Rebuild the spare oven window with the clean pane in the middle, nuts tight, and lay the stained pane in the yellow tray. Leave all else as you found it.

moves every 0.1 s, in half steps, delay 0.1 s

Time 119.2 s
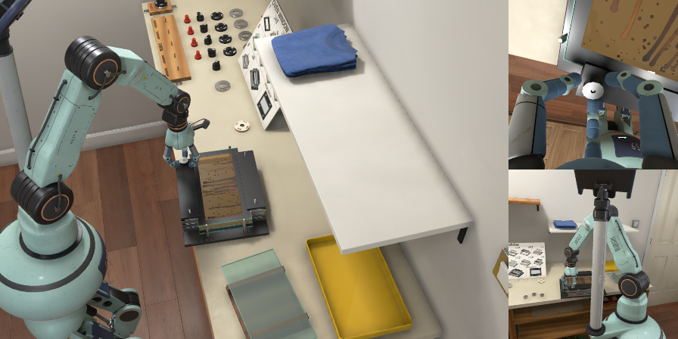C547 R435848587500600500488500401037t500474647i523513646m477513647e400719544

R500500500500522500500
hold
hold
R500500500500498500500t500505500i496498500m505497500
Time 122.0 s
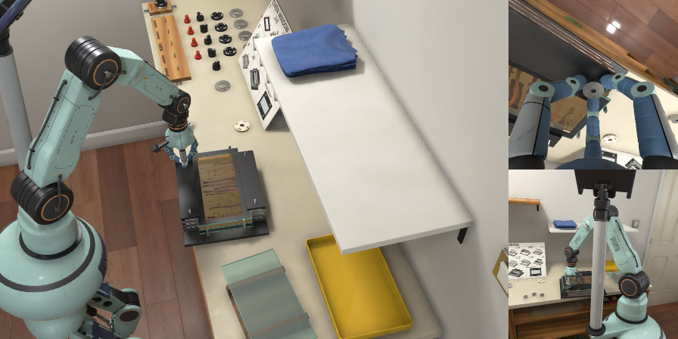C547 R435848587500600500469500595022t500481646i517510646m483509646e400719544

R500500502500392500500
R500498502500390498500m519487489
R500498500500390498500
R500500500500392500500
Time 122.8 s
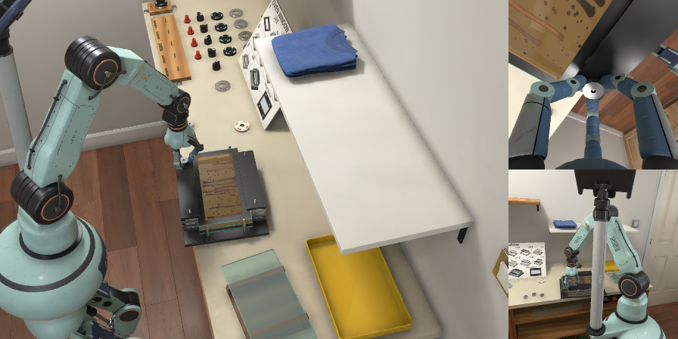C547 R435848587500600500408500461022t500481646i516510646m483509646e400719544

hold
R500500500500496500500
hold
Ri483488489
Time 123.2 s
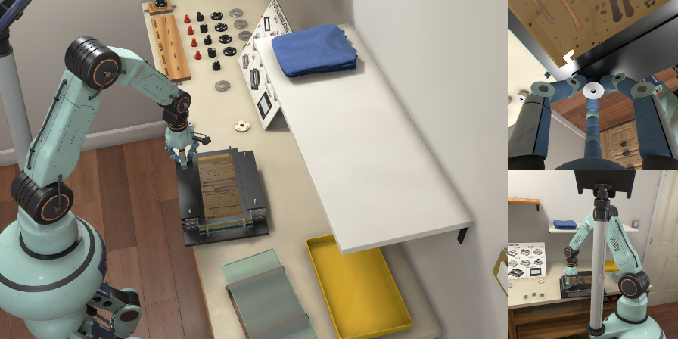C547 R435848587500600500423500437022t500481646i516510646m483509646e400719544

Rt500513494i487490492m515491492
R500500500500502500500t500504498i495497498m505497498
R500500500500510500500t500499500i501501500m499500500
R500500500500548500500t500497500i502502500m497501500
R500500500500588500500t500495500i504503500m496502500
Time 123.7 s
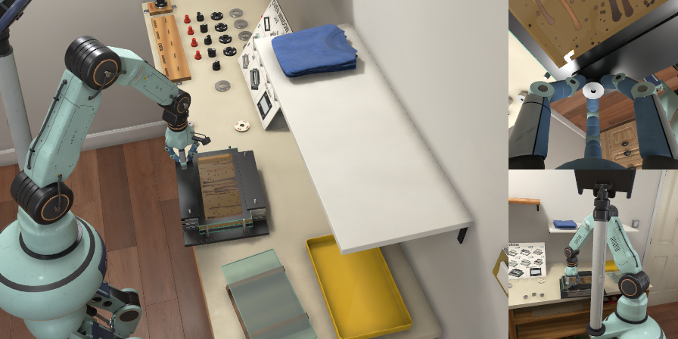C547 R435848587500600500421500439025t500480647i517510646m482510647e400719544

R500500500500606500500t500494500i505503500m495503500
R500500500500608500500m497502500
R500500500500608500500t500498500
R500500500500610500500m500501500
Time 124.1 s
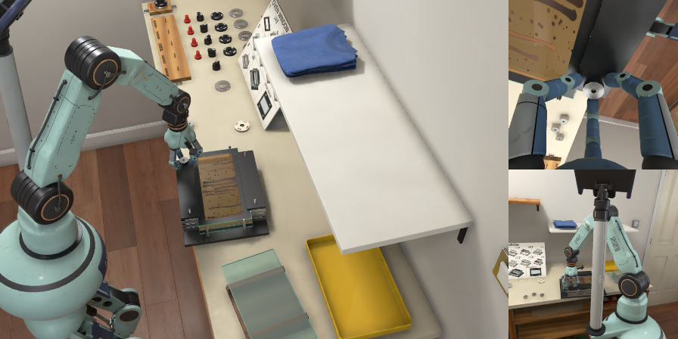C547 R435848587500600500400500508036t500474647i522513646m477512647e400719544

R500500500500610502500
R500500500500608502500
R500500500500608500500
R500500500500610500500
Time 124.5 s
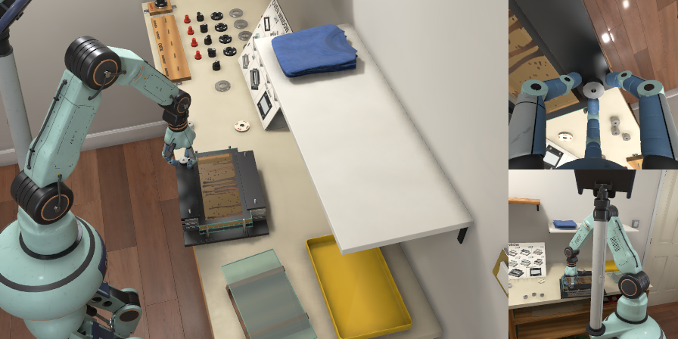C547 R435848587500600500438500578037t500474647i523514646m477513647e400719544

R500500500500610500500
R500500500500610500500
R500500500500608500500
R500500500500608502500
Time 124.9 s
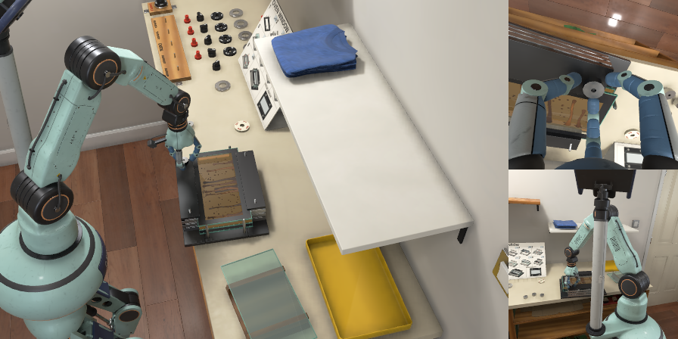C547 R435848587500600500506500600037t500474647i523514646m477513647e400719544

R500500500502610501500
R500500500500610500500
R500500500500608500500
R500500500500608500500
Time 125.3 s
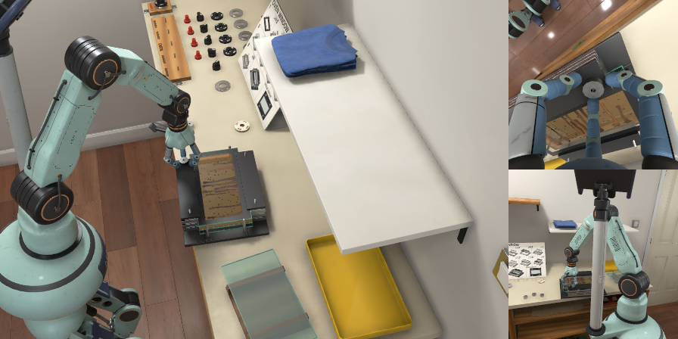C547 R435848587500600500584500555037t500474647i523514646m477513647e400719544

R500500500500608500500
R500500500500608500500
R500500500500608500500
R500500500502610500500
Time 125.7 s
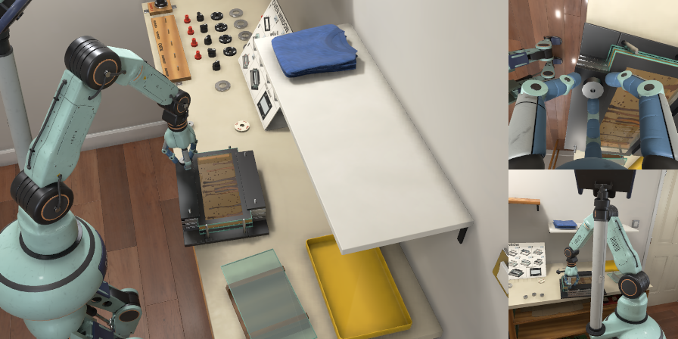C547 R435848587500600500599500487037t500474647i523514646m477513647e400719544

R500500500502610500500
R500500500500610500500
R500500500500610500500
R500500500500610500500
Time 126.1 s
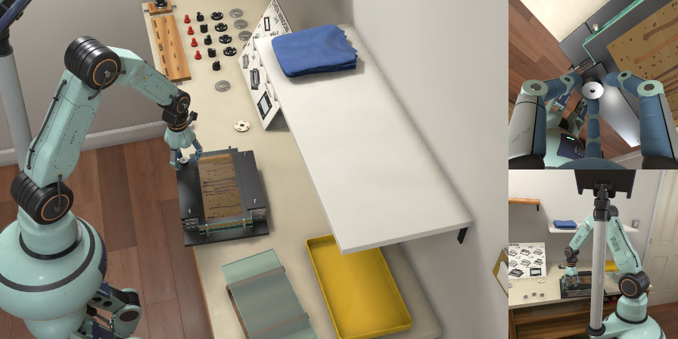C547 R435848587500600500548500412037t500474647i523514646m477513647e400719544

R500500500500608500500
R500500500500602500500
R500500500500564500500
R500500500500522500500
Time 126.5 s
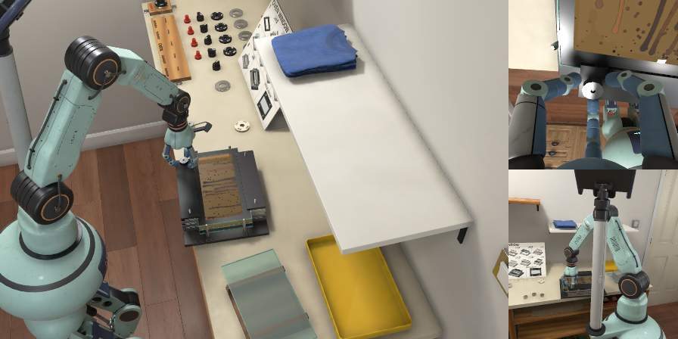C547 R435848587500600500470500405037t500474647i523514646m477513647e400719544

hold
hold
R500500500500498500500t500505500i497498501m505497500
hold
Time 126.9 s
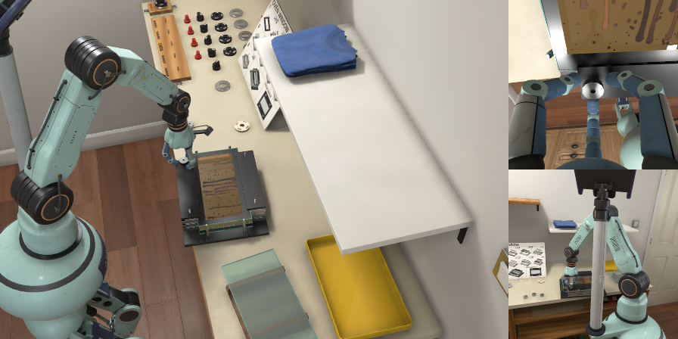C547 R435848587500600500461500408037t500474647i523514646m477513647e400719544

R500500500500498500500t500505500i496498500m505497500
R500500500500490500500t500505500i495497500m505497500
R500500500500452500500t500505500i495497500m501500500
R500498500500412500500t500500499i495497500m500500499
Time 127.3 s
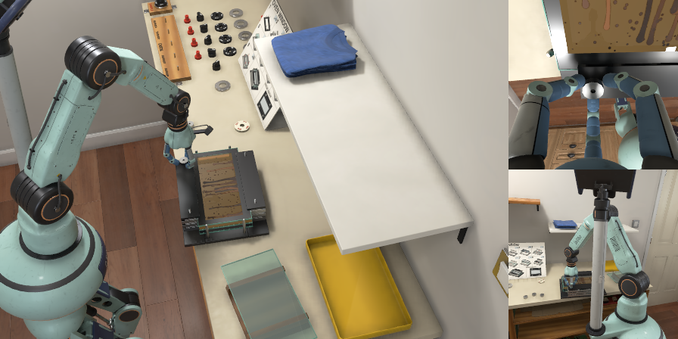C547 R435848587500600500464500407027t500479647i519511647m481511647e400719544

R500500500500394500500t500504498i496498498m506497497
R500500500500390500500t500510495i489493494m515492493
R500498500500392500500t500516493i483489489m522488489
R500498500500392500500t500518492i481488488m523488487
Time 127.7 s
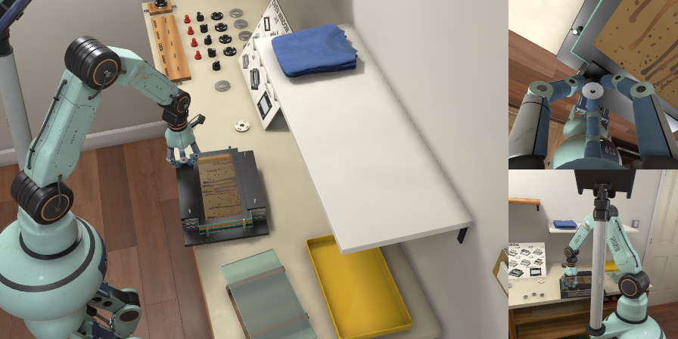C547 R435848587500600500536500407024t500480647i517510647m482510647e400719544

R500498500500392500500m522488488
R500498500500392500500
R502498500500392500500
R502498500500392500500m521487488
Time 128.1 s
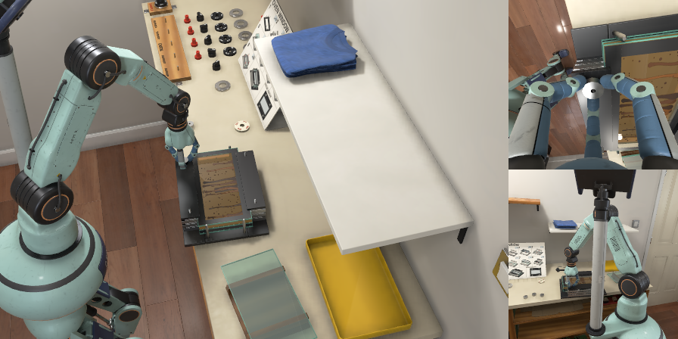C547 R435848587500600500593500463023t500481646i517509646m483510647e400719544

R500498500500390500500
R500498500500390500500
R502498500500390500500
R502498500500390500500
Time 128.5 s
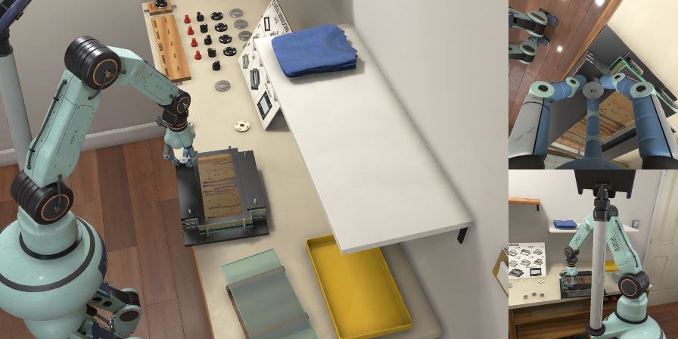C547 R435848587500600500590500543022t500481646i517509646m483510647e400719544

R500498500500392498500
R500498500500390498500
R502498500500392500500
R502500500500390500500
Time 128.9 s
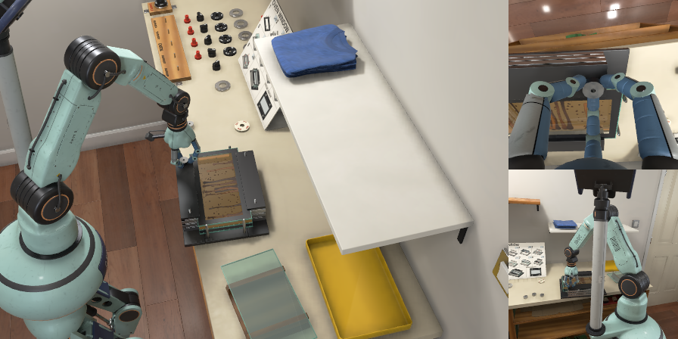C547 R435848587500600500530500595022t500481647i517509646m483510647e400718544

R502500500500388500500i480490488m519486488
R500498500500390500500
R500498500500392500500
R500500500500390500500
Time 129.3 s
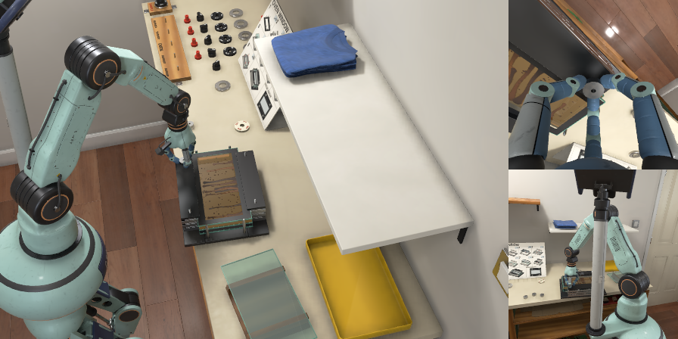C547 R435848587500600500450500587022t500481646i517510646m483509647e400718544

R502500500500390500500
R502498500500392498500
R500498500500392498500
R500500502500392500500
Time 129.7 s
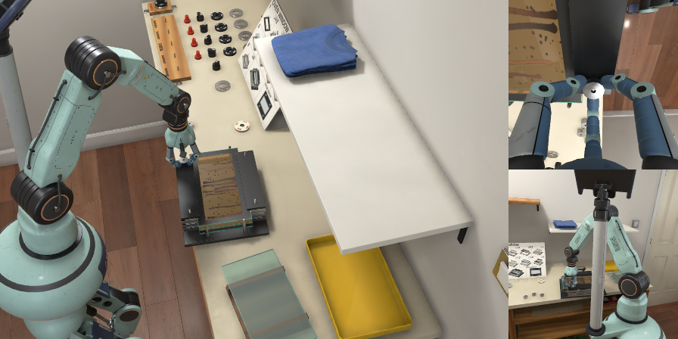C547 R435848587500600500402500522022t500481646i516510646m483509647e400719544

R500500500500392500500
R500498500500400500500
R500500500500436500500
R500500500
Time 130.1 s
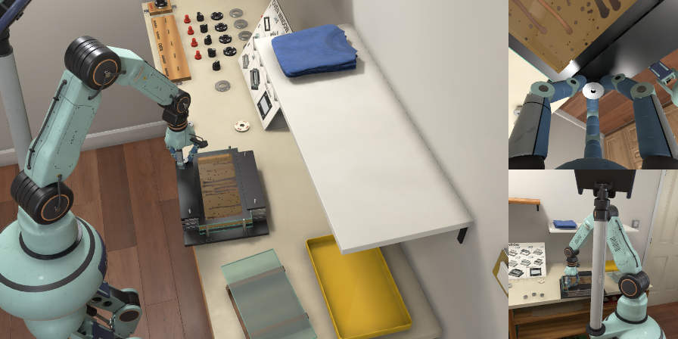C547 R435848587500600500416500445022t500481646i516510646m482509647e400719544

R500498500500496500500t500514493i484489491m518489490
Rt500512495i487491493m515491492
hold
R500500500t500509496i490493495m511492494
